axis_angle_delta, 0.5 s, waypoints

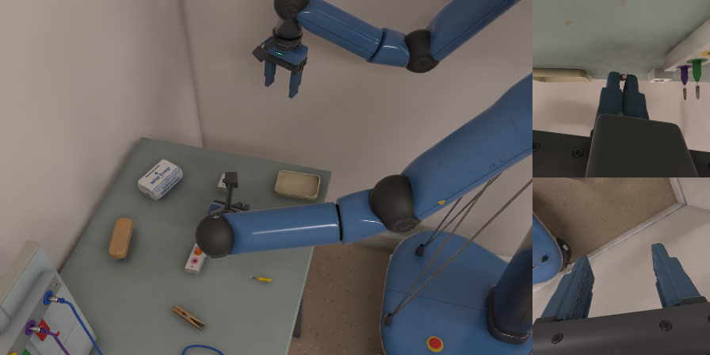R 606 -112 119, 8 4 -100, 94 -33 6, 60. L 611 229 42, 6 -76 -65, 99 -3 13, 6. Camera 357 895 955, 19 -63 -75, -97 -26 -2

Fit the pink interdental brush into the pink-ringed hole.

right position: 0.0 0.0 0.0
left position: 1.3 4.1 1.6; rotation: 0.60 -0.53 -0.59 33.9; gripper: 0.6
